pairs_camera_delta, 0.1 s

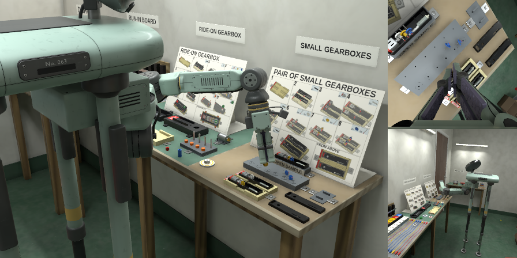R 226 88 1256, 18 98 12, -9 14 -99, 1. Base. Camera 628, -1 -93 -37

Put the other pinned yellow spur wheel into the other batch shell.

position x=-15 y=+6 z=-13 rotation rx=+5.8 ry=+12.9 rz=+6.6 grip=-1 | base forward=+0 left=+0 turn_left=+0.0
